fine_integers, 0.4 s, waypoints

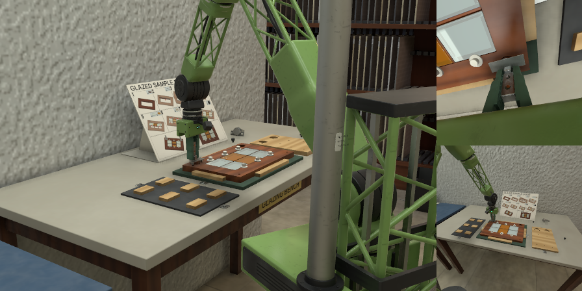R 732 77 31, -1 0 -100, -44 90 0, 17. Base. Camera -733 789 497, 85 -47 -25, -48 -88 0
73181,7707,3135,7140,-30536,-11,1687,0,0,0

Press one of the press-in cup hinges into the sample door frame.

73182,7703,2983,7140,-30532,-11,687,-5,-13,1
